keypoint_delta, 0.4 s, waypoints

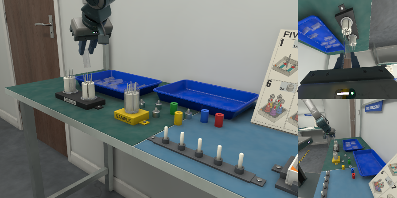R -198 116 835, -34 74 58, -83 5 -55, 21. Base. Camera 304, 1 31 95, 100 -2 0

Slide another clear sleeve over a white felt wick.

R502517485487491504492484512 B500500500
